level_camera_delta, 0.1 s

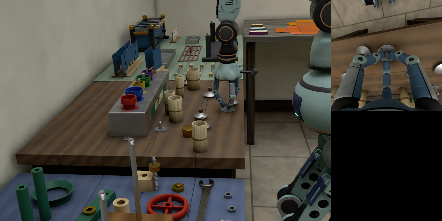R 187 524 1433, 0 100 0, -76 0 -66, 14, tips 0 -15 146, 13 8 147, -13 8 147. Base. Camera 1352, -2 35 94, 100 6 0

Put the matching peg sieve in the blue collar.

R500500500500500500491t500504500i496497500m504497500
